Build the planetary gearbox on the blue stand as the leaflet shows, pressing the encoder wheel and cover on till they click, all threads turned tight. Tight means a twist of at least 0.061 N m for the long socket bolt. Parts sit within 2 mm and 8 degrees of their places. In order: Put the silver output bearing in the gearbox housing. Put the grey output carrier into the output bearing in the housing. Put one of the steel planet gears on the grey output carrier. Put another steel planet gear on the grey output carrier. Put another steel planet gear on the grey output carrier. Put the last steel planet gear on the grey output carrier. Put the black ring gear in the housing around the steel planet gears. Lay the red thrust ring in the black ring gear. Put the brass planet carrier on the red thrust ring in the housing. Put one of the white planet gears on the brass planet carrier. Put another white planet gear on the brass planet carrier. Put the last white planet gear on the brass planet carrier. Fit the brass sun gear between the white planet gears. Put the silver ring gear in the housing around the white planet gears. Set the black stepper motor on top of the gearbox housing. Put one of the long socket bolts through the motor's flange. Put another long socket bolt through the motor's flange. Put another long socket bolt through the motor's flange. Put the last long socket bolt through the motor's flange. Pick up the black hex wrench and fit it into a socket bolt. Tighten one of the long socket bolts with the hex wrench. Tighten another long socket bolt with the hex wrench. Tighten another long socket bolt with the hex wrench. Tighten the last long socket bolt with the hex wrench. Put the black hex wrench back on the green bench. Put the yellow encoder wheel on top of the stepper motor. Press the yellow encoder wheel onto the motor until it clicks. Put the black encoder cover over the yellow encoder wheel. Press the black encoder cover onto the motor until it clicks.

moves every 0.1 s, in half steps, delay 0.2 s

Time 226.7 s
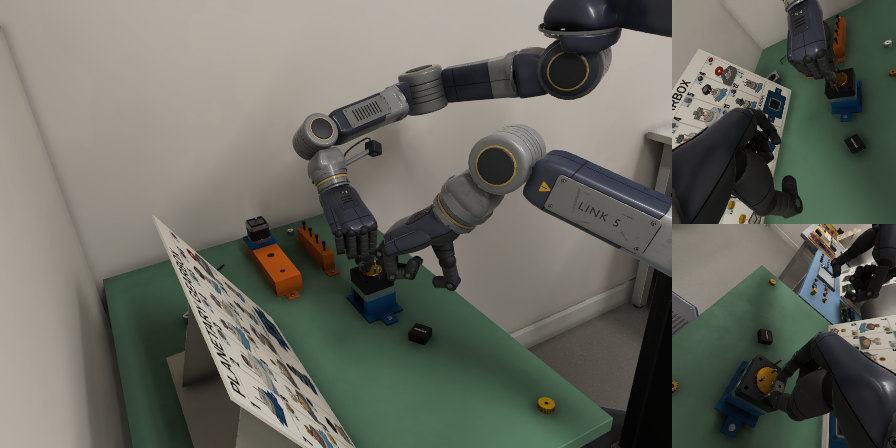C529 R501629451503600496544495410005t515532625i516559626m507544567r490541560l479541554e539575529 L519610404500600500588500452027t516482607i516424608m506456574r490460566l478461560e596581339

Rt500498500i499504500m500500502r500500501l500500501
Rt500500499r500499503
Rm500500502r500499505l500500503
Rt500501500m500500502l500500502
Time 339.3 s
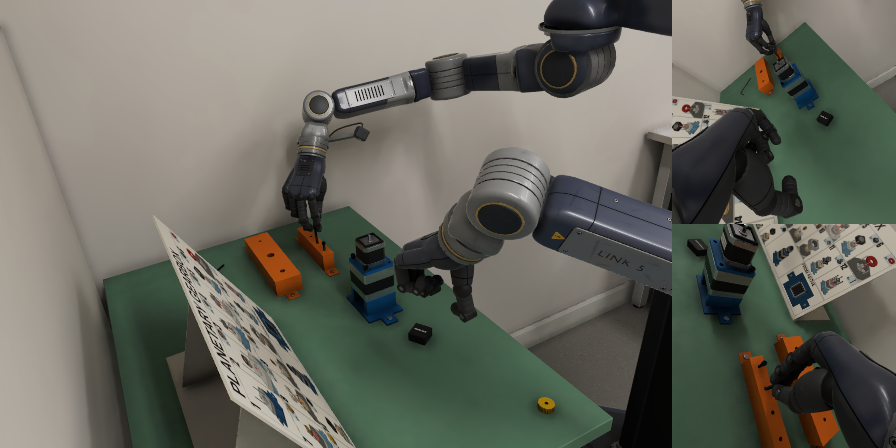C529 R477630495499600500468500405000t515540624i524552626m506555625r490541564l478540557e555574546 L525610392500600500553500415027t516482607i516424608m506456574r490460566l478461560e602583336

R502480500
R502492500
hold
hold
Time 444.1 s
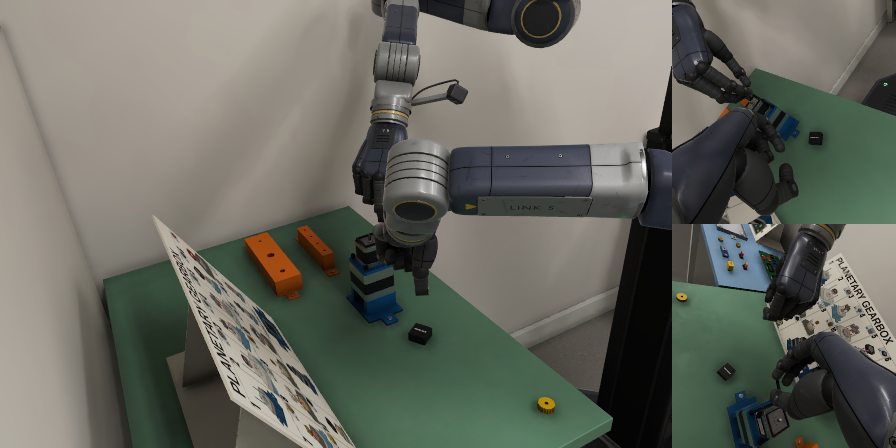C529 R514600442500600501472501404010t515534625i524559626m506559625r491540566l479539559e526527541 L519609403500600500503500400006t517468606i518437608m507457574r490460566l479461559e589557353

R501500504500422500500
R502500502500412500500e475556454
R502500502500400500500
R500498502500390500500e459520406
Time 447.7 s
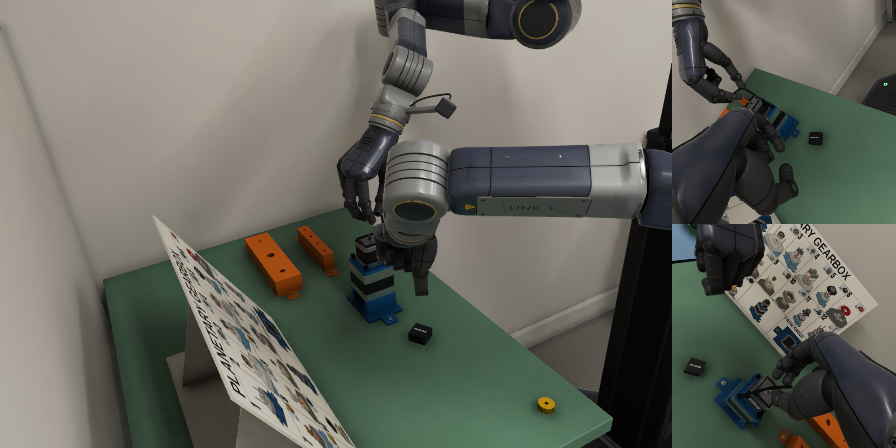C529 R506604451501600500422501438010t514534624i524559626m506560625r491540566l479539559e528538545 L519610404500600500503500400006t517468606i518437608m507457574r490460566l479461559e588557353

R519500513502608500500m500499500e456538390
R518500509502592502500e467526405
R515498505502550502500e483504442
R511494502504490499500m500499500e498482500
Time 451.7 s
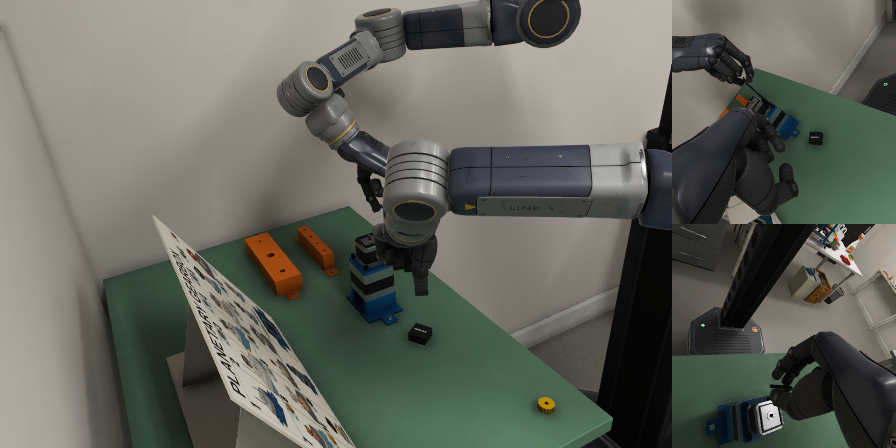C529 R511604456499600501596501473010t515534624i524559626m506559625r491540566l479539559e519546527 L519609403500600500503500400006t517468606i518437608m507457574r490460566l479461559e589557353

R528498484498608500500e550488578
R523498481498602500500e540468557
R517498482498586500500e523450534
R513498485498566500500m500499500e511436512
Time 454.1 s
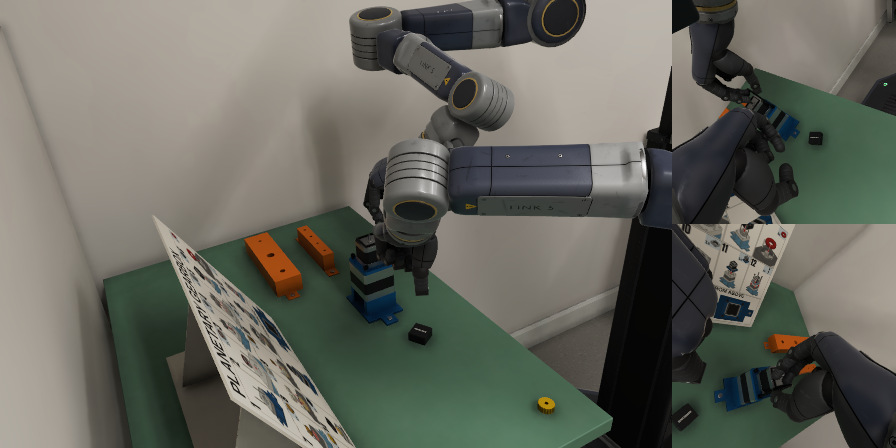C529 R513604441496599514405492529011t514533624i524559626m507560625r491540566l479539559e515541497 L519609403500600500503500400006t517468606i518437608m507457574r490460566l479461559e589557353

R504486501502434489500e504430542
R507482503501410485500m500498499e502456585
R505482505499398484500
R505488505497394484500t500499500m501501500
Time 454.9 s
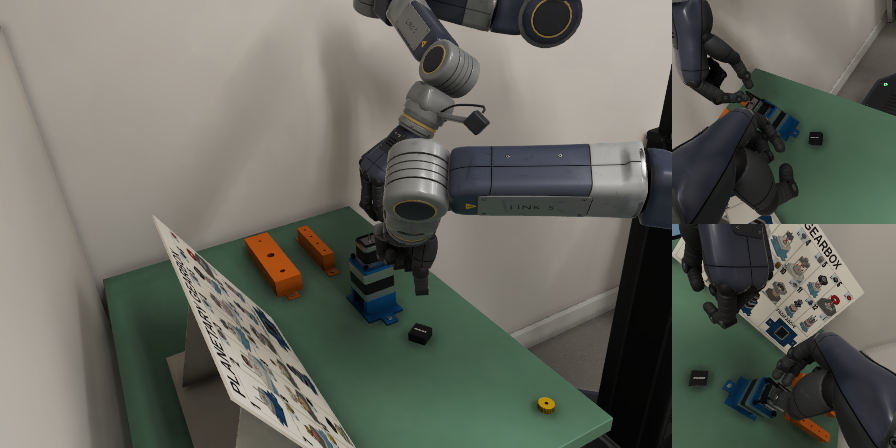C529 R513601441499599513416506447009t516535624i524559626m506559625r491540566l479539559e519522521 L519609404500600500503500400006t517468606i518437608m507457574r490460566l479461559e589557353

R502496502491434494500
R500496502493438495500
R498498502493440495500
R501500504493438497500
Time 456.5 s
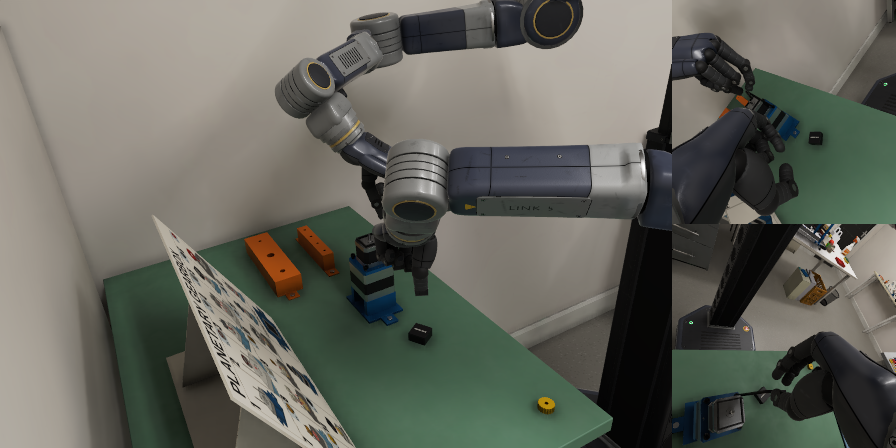C529 R513600443500600499600499490009t515535624i524559626m507559625r491540566l479539559e515545511 L519609403500600500503500400006t517468606i518437608m507457574r490460566l479461559e589556353

R500498502
hold
R502500500502496502500
R502504498511482504500e499488464
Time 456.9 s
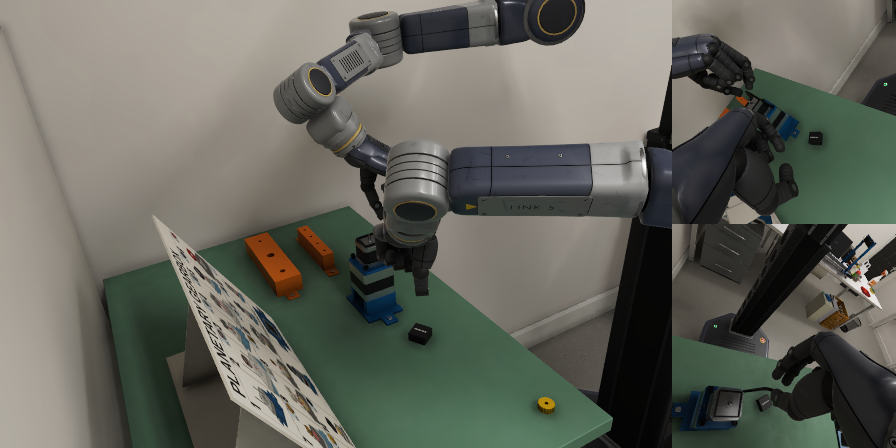C529 R513600443500600500600500508009t515535624i524559626m507559625r491540566l479539559e515544506 L519610404500600500503500400006t517468606i518437608m507457574r490460566l479461559e589556353

R500508498520472506500e498476439
R500512498515480505500e498474449
R502516500507496503500e500486480
R507510503501524504500
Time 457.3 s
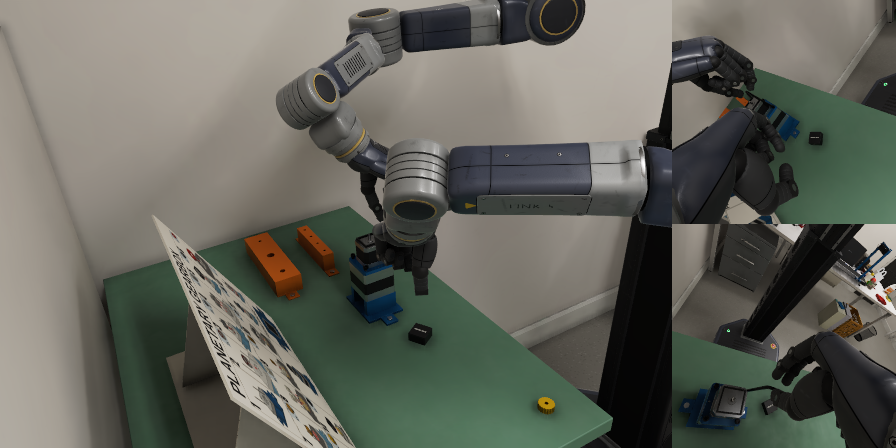C529 R512601443497600507598501519009t515535624i524559626m507559625r491540566l479539559e515542500 L519610404500600500503500400006t517468606i518437608m507457574r490460566l479461559e589556353

R509502504497546505500
R509500504497558505500
R508498500497560507500e503500555
R506498499499560504500e504504550
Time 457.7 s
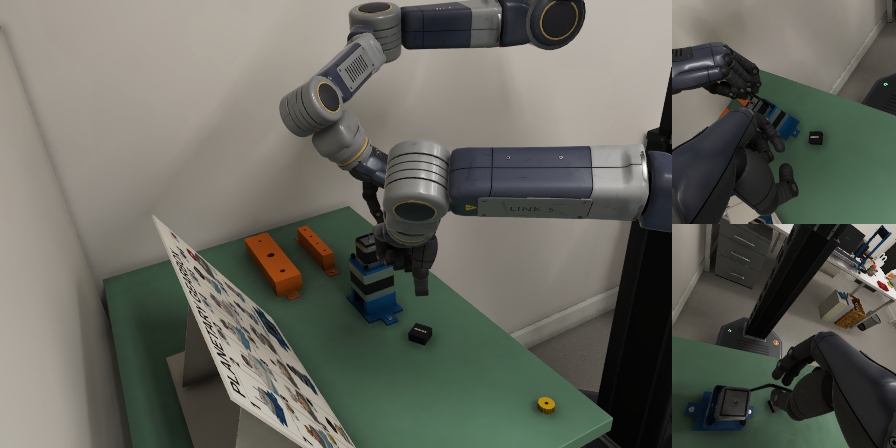C529 R513604443496599510600503505009t515535624i524559626m507559625r491540566l479539559e514540502 L519609403500600500503500400006t517468606i518437608m507457574r490460566l479461559e589557353

R500500498498558502500
R495500497498558500500
R493498497498560502500
R492498500498560502500t501501500m499498499
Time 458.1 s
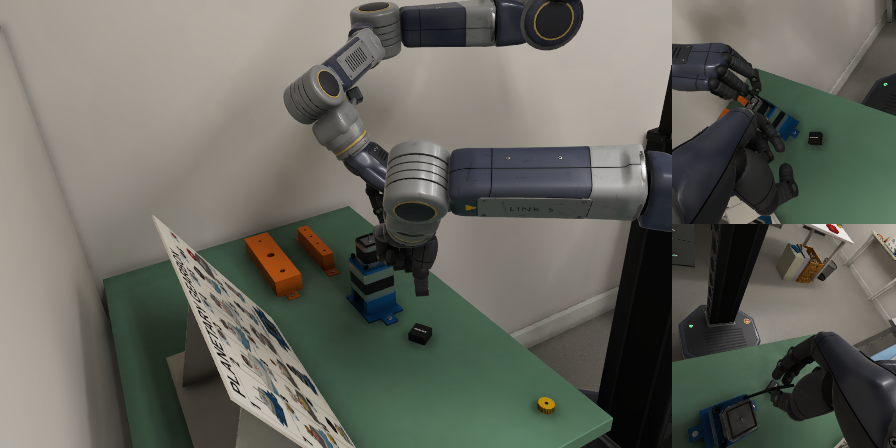C529 R513604443497599511592507461011t514534624i524559626m507560626r491540566l479539559e515542514 L519610404500600500503500400006t517468606i518437608m507457574r490460566l479461559e589558353

R490498502498560500500t502501500e513494546
R490498502500560500500t502502500m499497499
R490500502500558502500t503503500
R490500502500558502500
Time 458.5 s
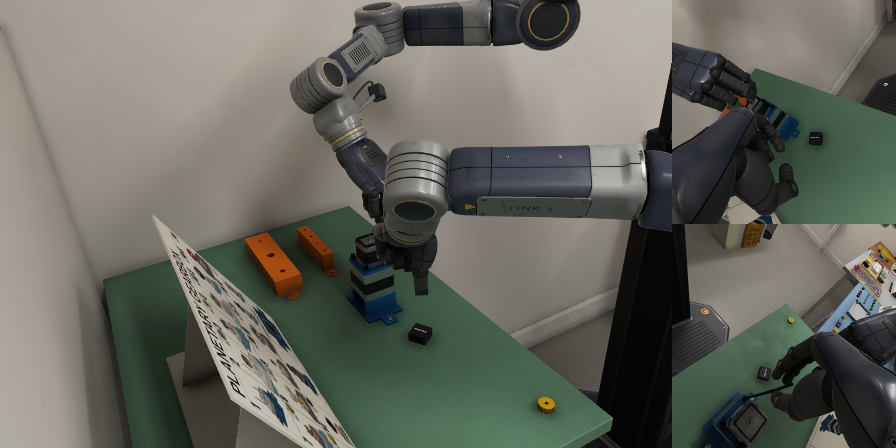C529 R511604442502599510566507425012t514532625i524559626m506561626r491540566l479539559e518542525 L519609404500600500503500400006t517468606i518437608m507457574r490460566l479461559e589557353

R491498504500560500500t503504499m500497499e516480538
R491498506498560500500t504504499m500496499e517466535
R493500507498560502500t504505499
R493500507500560502500m499495498
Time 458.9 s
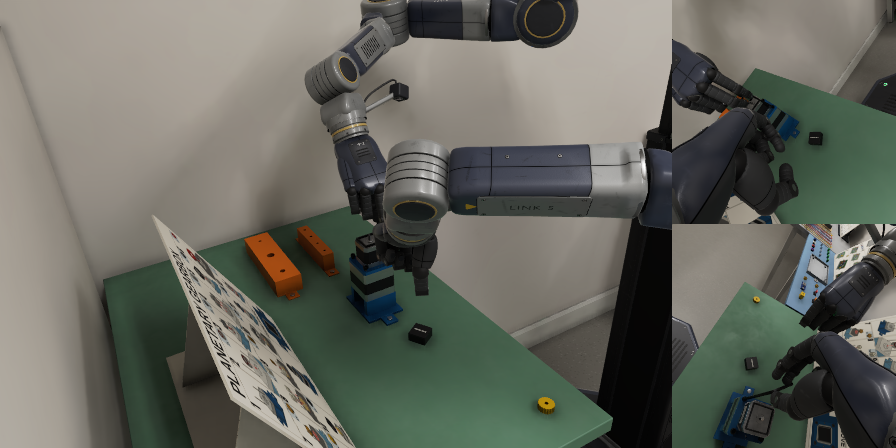C529 R509604443506599510527508404013t513532625i524559626m506561626r491540566l479539559e522539534 L519609404500600500503500400006t517468606i518437608m507457574r490460566l479461559e589557353

R493498507500550500500t505506499
R497500507498506498500
R499500504495456497500t506507498e493552497
R498500502493426495500t506508498m500494497
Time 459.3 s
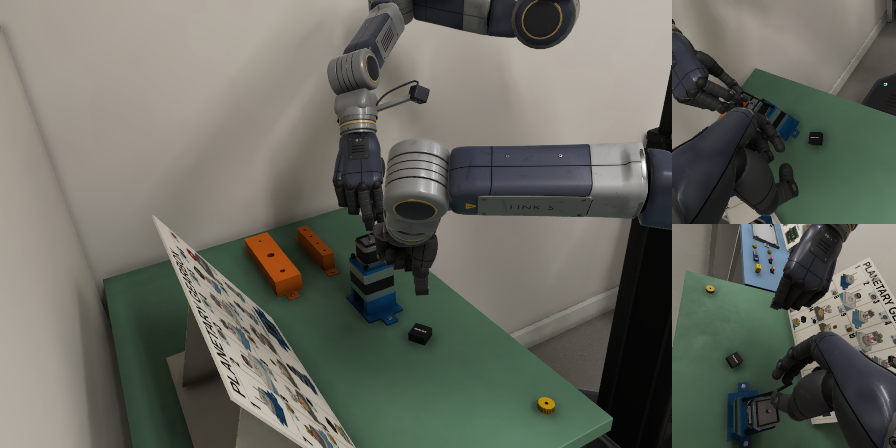C529 R507604444508599506485507401013t513531625i524559626m506561626r491540566l479539559e525530539 L519609404500600500503500400006t517468606i518437608m507457574r490460566l479461559e588557353

R500500500495416493500e477558456
R499500494499422484500
R496498489506434478500t500504499
R500498490507460482500t499502499e475508423
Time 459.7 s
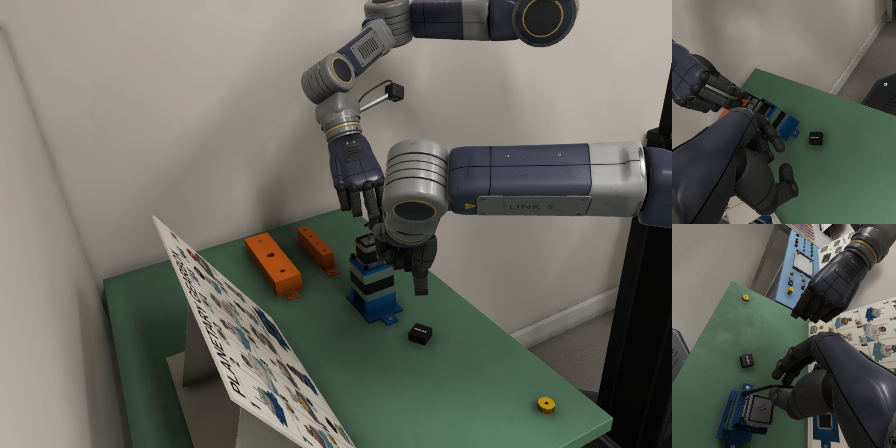C529 R506604445509599506530503405008t518536624i524559626m506558625r491540566l479539559e522542535 L519610404500600500503500400006t517468606i518437608m507457574r490460566l479461559e588557353

R503496493503484493500t498501500m499498500
Rt498500500m499499500
Rt497499500m499500500
Rm500501500
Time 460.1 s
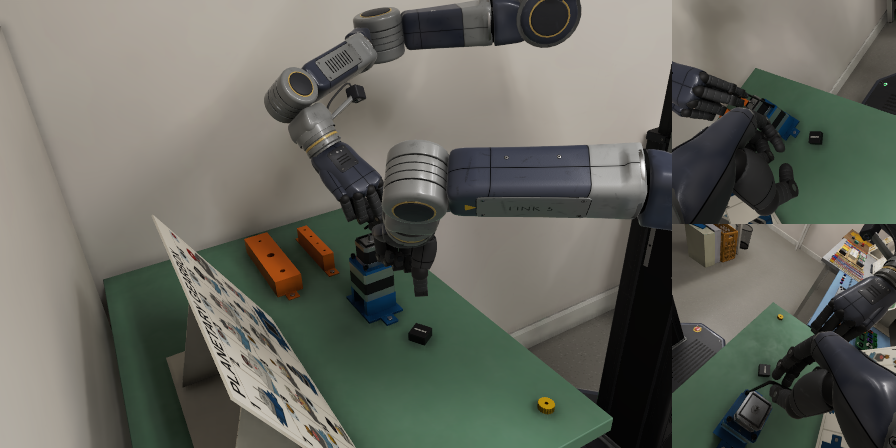C529 R505604444517598513559501419005t518538623i524559626m506557624r491540566l479539559e517545522 L519610403500600500503500400006t517468606i518437608m507457574r490460566l479461559e589557353

Rt498498500
Rt499498501m501502501
Rt500498501
hold
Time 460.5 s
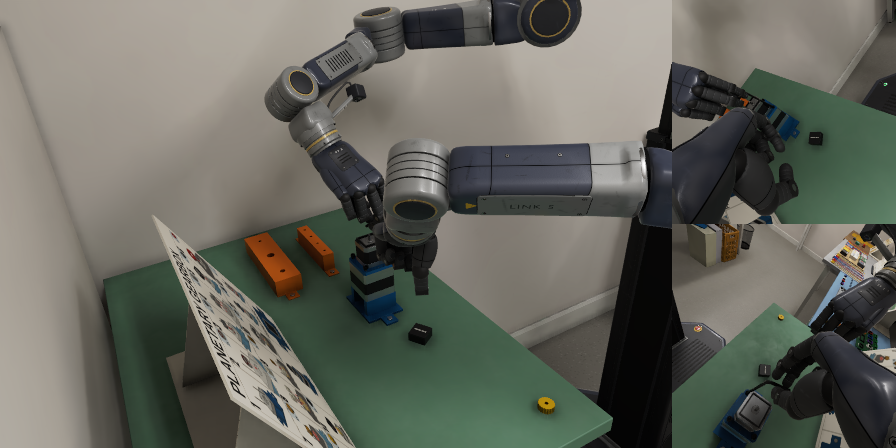C529 R506604444517598513559501419006t515537624i524559626m506557624r491540566l479539559e517545522 L519609404500600500503500400006t517468606i518437608m507457574r490460566l479461559e589557353

R505498503498498500500t500499500m500501500
R503498504493494504500
R503500504489490506500
R503500504487488507500
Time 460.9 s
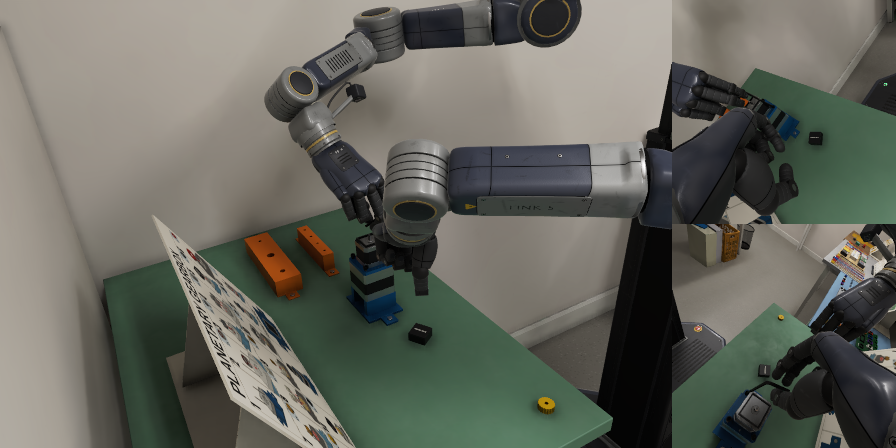C529 R506604444517598513559500420009t515535624i524559626m506559625r491540566l479539559e517545522 L519610404500600500503500400006t517468606i518437608m507457574r490460566l479461559e589557353

R505498503489488504500
R502498502494494503500
hold
hold
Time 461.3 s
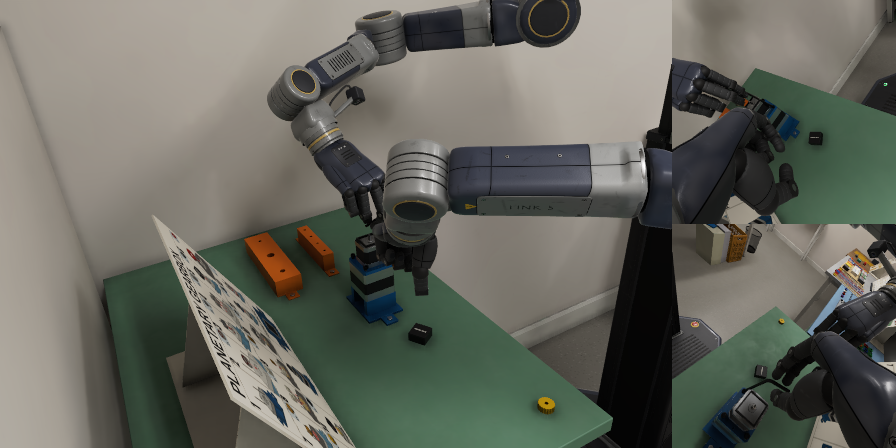C529 R506604444512599505566496425010t515534624i524559626m506559625r491540566l479539559e518547524 L519610404500600500503500400006t517468606i518437608m507457574r490460566l479461559e589557353

hold
Rt500505500i500494500m500496500
hold
Rt500505500i500493499m500495500
Rt500505500i499495499m500495500
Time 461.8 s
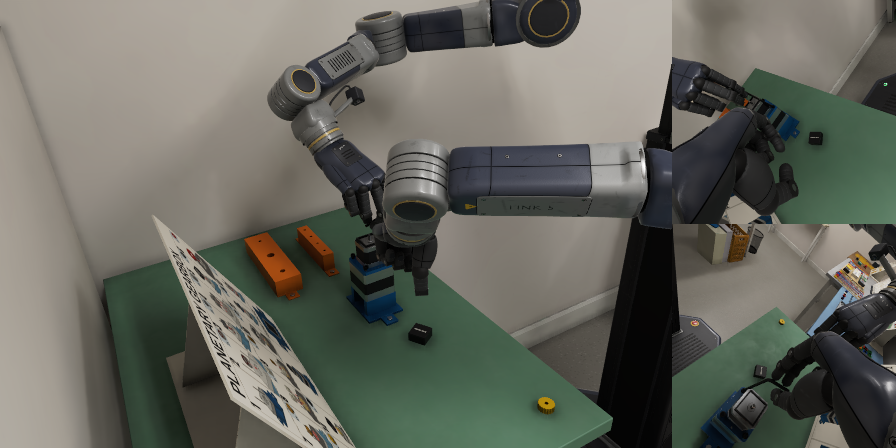C529 R505604444511599505566496425005t515536624i524556626m506557625r491540566l479539559e518547525 L519610404500600500503500400006t517468606i518437608m507457574r490460566l479461559e589557353

Rt500500499i499499499m500495500
Rt501505498i499497499m500500499
Rr499500498l500501498
Rr499500497
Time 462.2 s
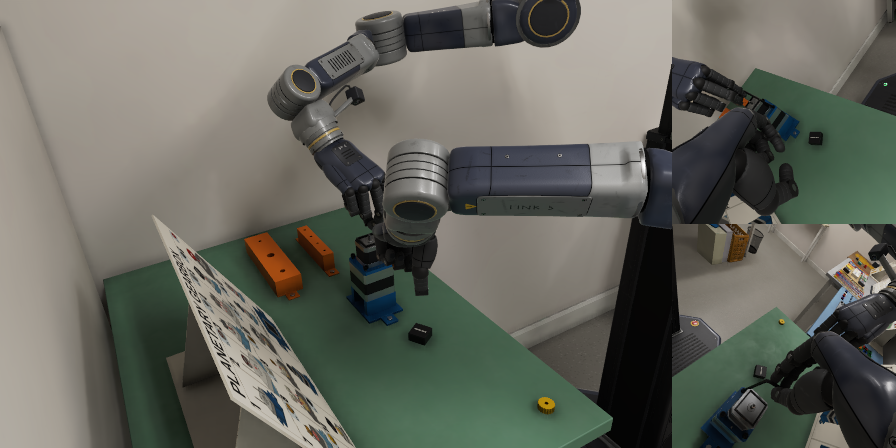C529 R505604444511599505566496425001t515537625i524553625m506553626r491540566l479539559e518547525 L519610404500600500503500400006t517468606i518437608m507457574r490460566l479461559e589557353

Rt500505499l501500497
Rm500499500r500500498l501500498
hold
R506498501500500502500t500507498i499496499m500497499r500501498
R513498502498500509500t501508497r500501498l500501498
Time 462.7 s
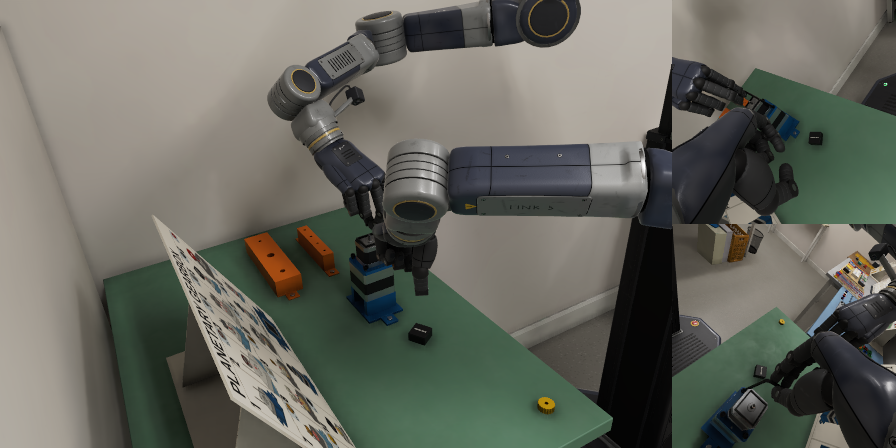C529 R505604444511599505566496425001t515538625i524554626m506555625r490540563l479539557e518547525 L519610404500600500503500400006t517468606i518437608m507457574r490460566l479461559e589557353

R517496505497500515500i499495498m500496498r500501497
R517496505497500517500l500500498e507482523
R515496503498500513500r500501498l500501498e505486517
R511494502e501494504
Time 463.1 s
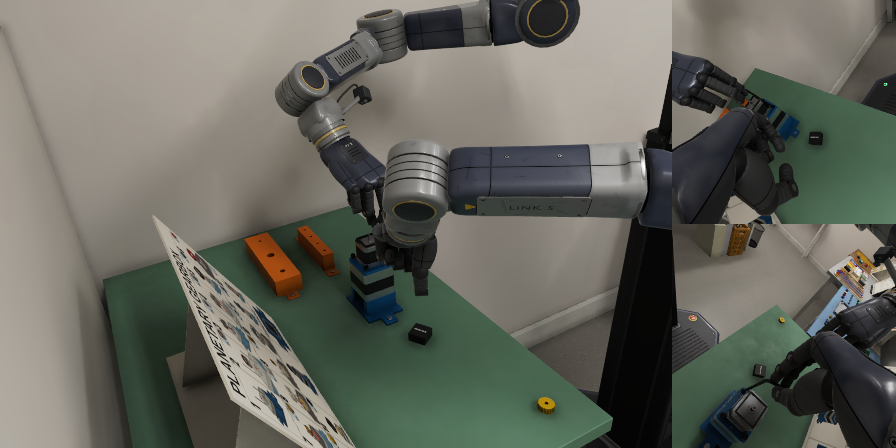C529 R507604445506600504566499425000t515539624i524553626m507555625r490541560l479541555e519546528 L519610404500600500503500400006t517468606i518437608m507457574r490460566l479461559e589557353

R504492499498500502500
R502490500
R502488500
hold
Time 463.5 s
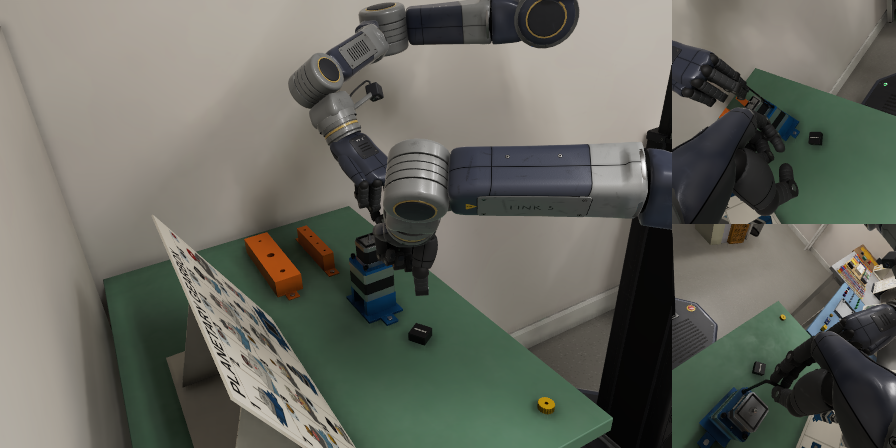C529 R509603445500600503566502425000t515538624i524553625m507554625r490542558l478541553e520544530 L519610404500600500503500400006t517468606i518437608m507457574r490460566l479461559e589557353

hold
hold
R506496509500496498500 L516500507500488500500
R510494518499492496500 L529500515500476500500
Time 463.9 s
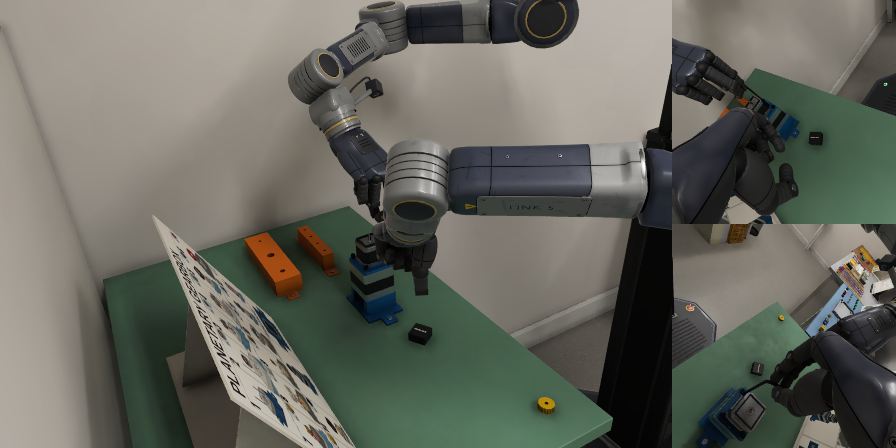C529 R509601445499600503566502425000t515538624i524553625m507554625r490542558l478541553e520543530 L519609404500600500503500400006t517468606i518437608m507457574r490460566l479461559e589557353

R505492527501488496500 L540498517500468500500
R496492531501486494500 L545498520500464500500
R484494532501486494500 L545500522502464500500
R479498527501488494500e496498491 L543500522502464500500e544496475
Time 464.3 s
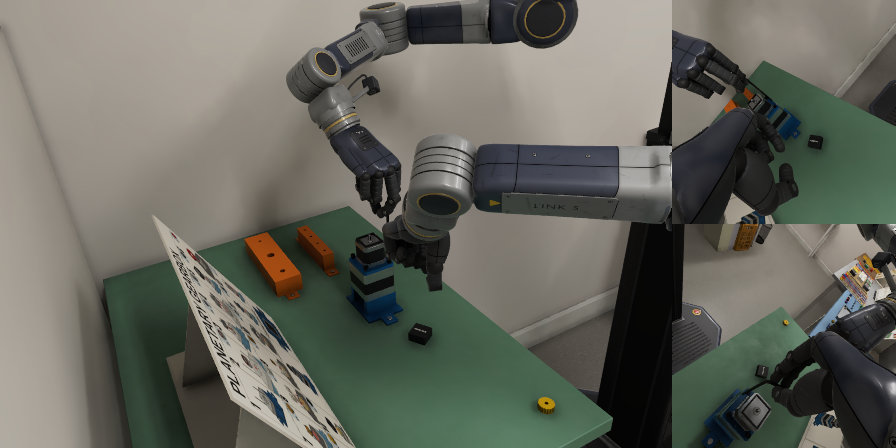C529 R509600449502600503570501429000t515538624i524553625m507554625r490542558l478541553e521544532 L524610406500600499518499402006t517468606i518437608m507457574r490460566l479461559e595558348

R479500518501490496500 L541500521500462500500
R484500511500492498500 L543498520500462500500
R493500504 L545498520500464500500
L545498520500464500500
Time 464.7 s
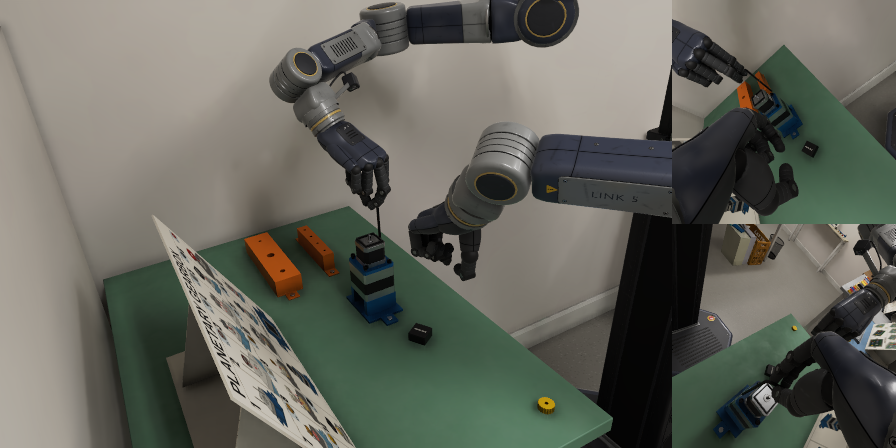C529 R505600454506600503576498435000t515538624i524553625m507554625r490542558l478541553e520544531 L533610411500600500544500410006t517468606i518437608m507457574r490460566l479461559e605558342

L545500522500462500500
L543500522500462500500e517490491
L543500522500464500500
L543500520500464500500
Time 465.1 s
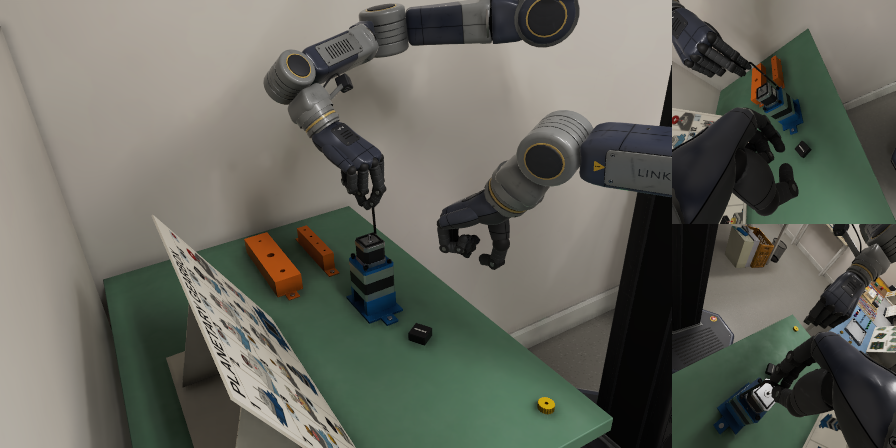C529 R504600455506600503577497437000t515538624i524553625m507554625r490542558l478541553e520544530 L542610415500600500567500426006t517468606i518437608m507457574r490460566l479461559e612556339

L538500519502466500500
L529498515502472500500
L518498509500484500500
hold
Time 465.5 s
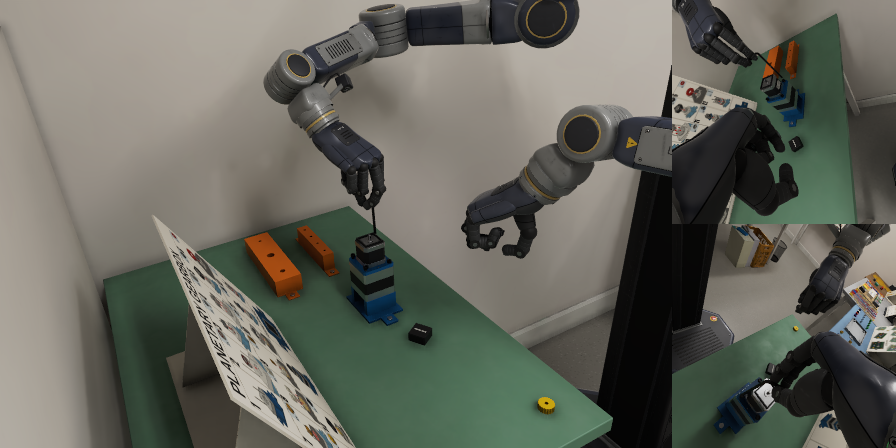C529 R504600455506600503577497437000t515538624i524553625m507554625r490542558l478541553e520544530 L551610419500600500584500446006t517468606i518437608m507457574r490460566l479461559e615558339

hold
hold
R502504498500490500500
R503508495500482498500
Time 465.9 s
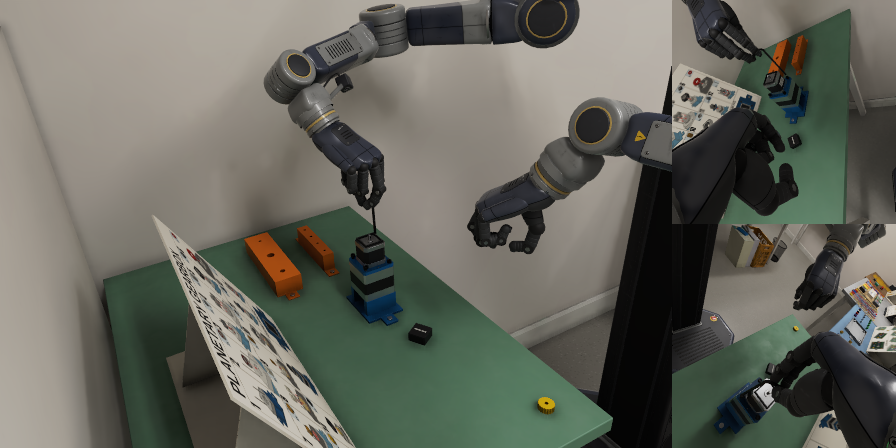C529 R504600455506600503577497437000t515538624i524553625m507554625r490542558l478541553e520544530 L553610421500600500588500453006t517468606i518437608m507457574r490460566l479461559e615560339

R503506495
R502504498500496500500
hold
R504502501
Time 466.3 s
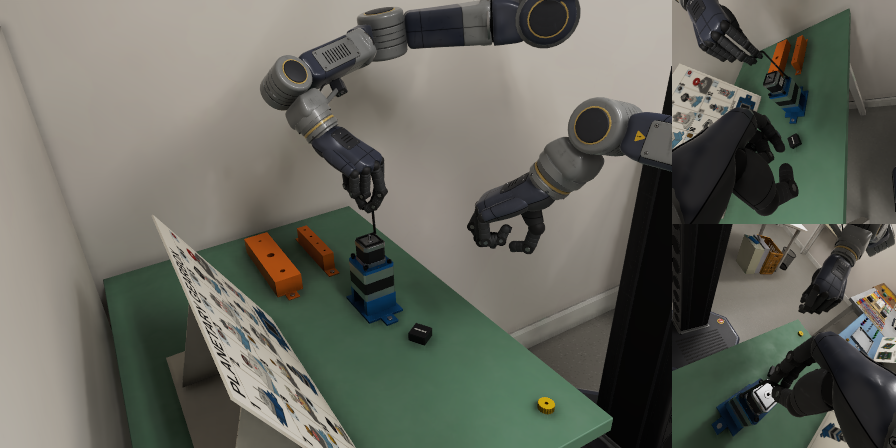C529 R504601454507600503582496443000t515538624i524553625m507554625r490542558l478541553e519545527 L553610420500600500588500452006t517468606i518437608m507457574r490460566l479461559e615560339

hold
hold
hold
R500502502
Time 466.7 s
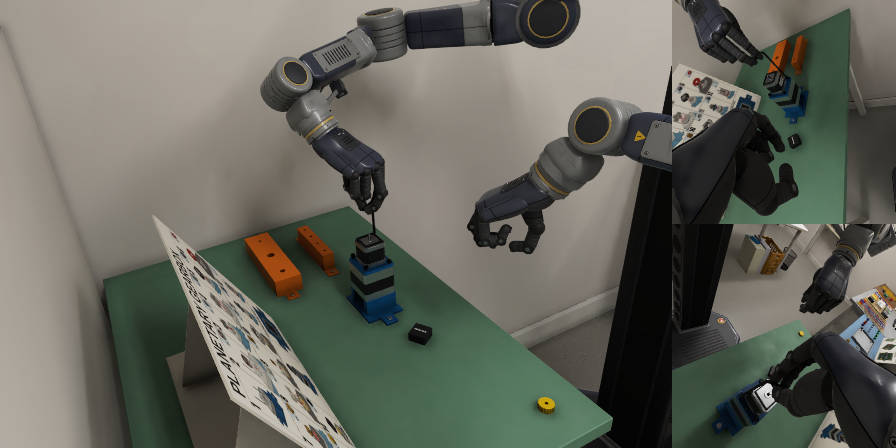C529 R504602454507600503582496443000t515538624i524553625m507554625r490542558l478541553e519546527 L553610420500600500588500452006t517468606i518437608m507457574r490460566l479461559e615560339

R500504502
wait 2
R504500501
R504498501
R502496502
hold
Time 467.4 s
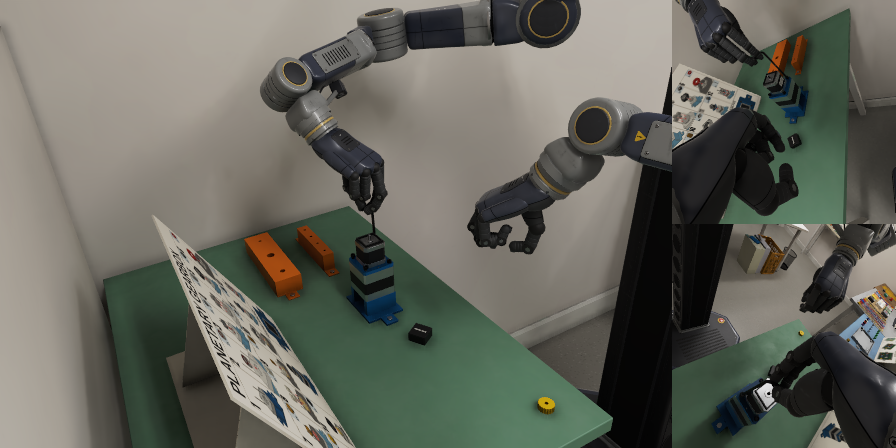C529 R504602454507600503582496443000t515538624i524552625m507554625r490542558l478541553e519546527 L553610420500600500588500452006t517468606i518437608m507457574r490460566l479461559e615560339

Rt502508498i499497499r500500499
hold
hold
hold
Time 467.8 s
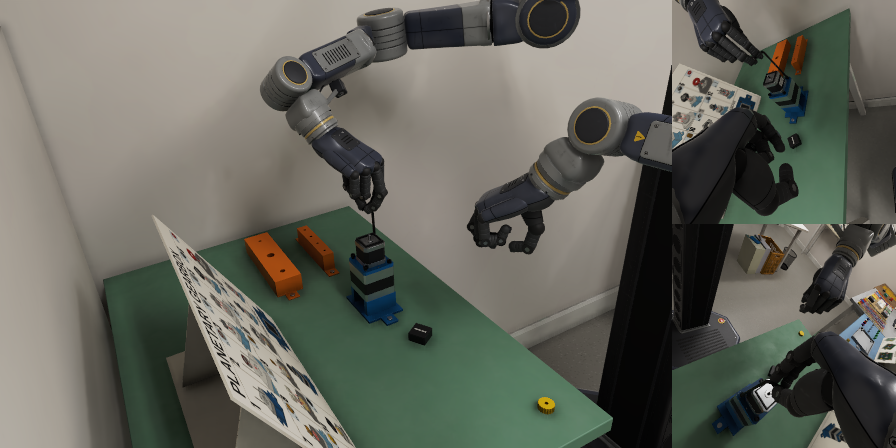C529 R504602454507600503582496443000t515538624i524553625m507554625r490542558l478541553e519546527 L552610420500600500588500452006t517468606i518437608m507457574r490460566l479461559e615560339

R504496501
R504498501
hold
R502502500
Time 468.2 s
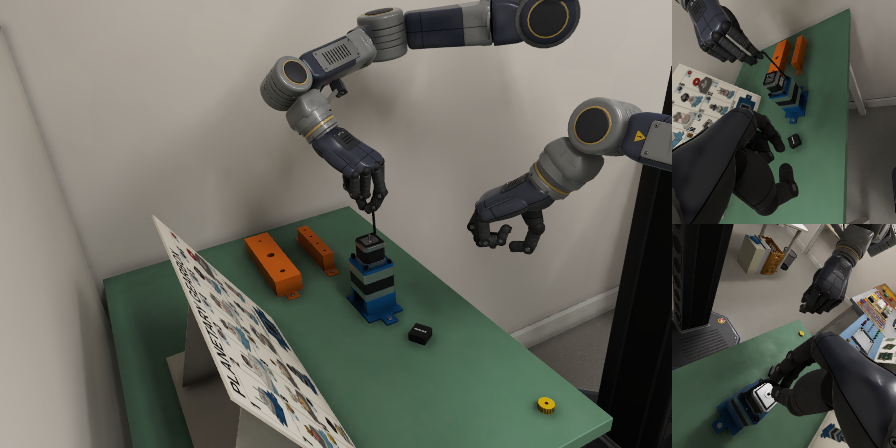C529 R504602454507600503582496443000t515539624i524553626m507554625r490542558l478541553e519546527 L553610420500600500588500452006t517468606i518437608m507457574r490460566l479461559e615560339

R502502500
hold
hold
R502498502
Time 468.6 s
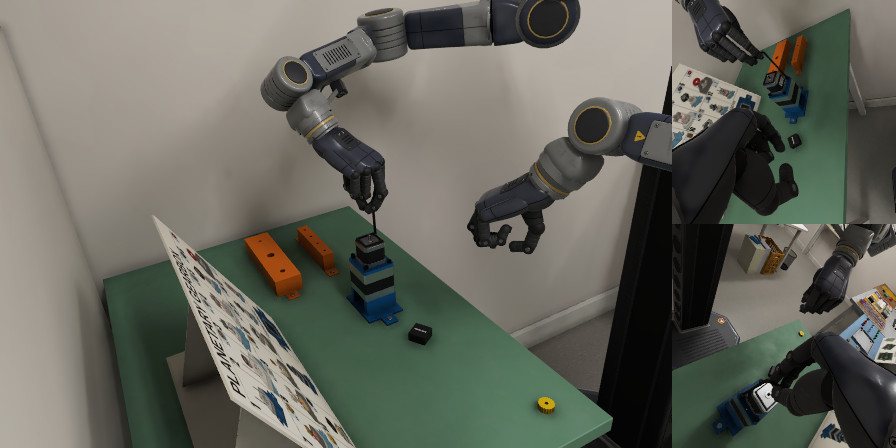C529 R504602454507600503582496443000t515539624i524553626m507554625r490542558l478541553e519546527 L553610420500600500588500452006t517468606i518437608m507457574r490460566l479461559e615560339

R502496502
R500496502
R500496502e497490494
Re497490494
hold
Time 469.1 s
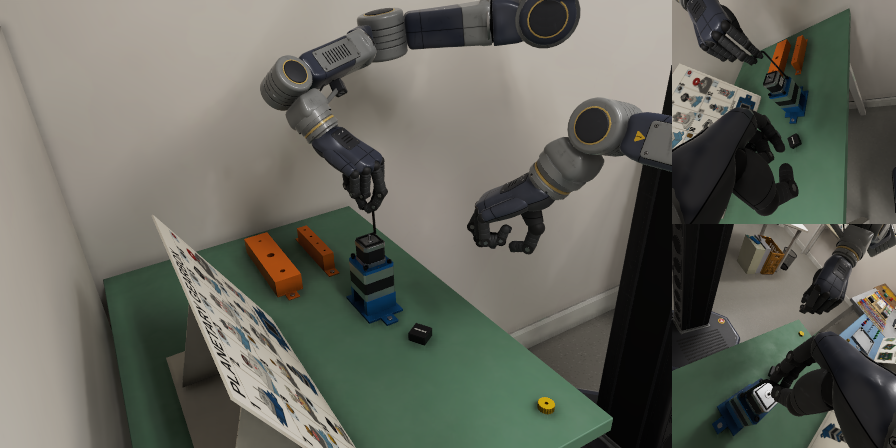C529 R504601454507600503582496443000t515539624i524553626m507554625r490542558l478541553e519546527 L553610420500600500588500452006t517468606i518437608m507457574r490460566l479461559e615560339

hold
hold
R502498502
hold
hold
R502500502
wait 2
R502502500
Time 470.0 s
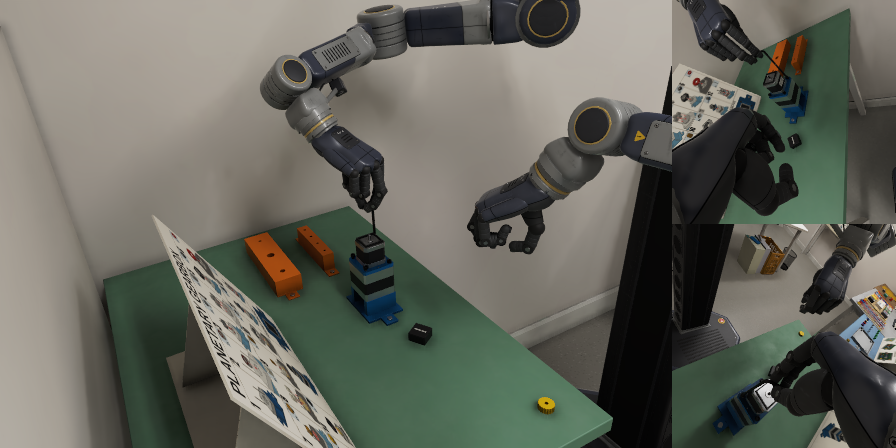C529 R504601455507600503582496443000t515539624i524553626m507554625r490542558l478541553e519544527 L553610420500600500588500452006t517468606i518437608m507457574r490460566l479461559e615560339

hold
hold
hold
R506500499500484500500
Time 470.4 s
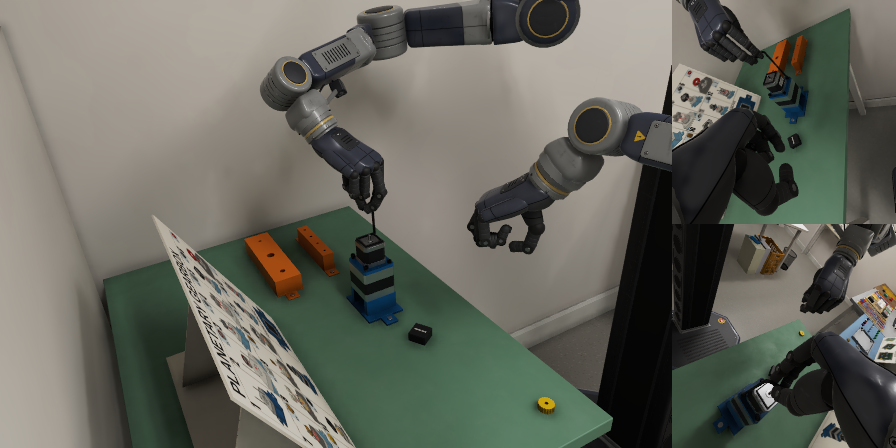C529 R504602454507600503582496443000t515539624i524553626m507554625r490542558l478541553e519545527 L553610420500600500588500452006t517468606i518437608m507457574r490460566l479461559e615560339

R508500498500470500500
R509498496500464500500 L502500500
R508498498502468500500
R502500502502500500500e499496496
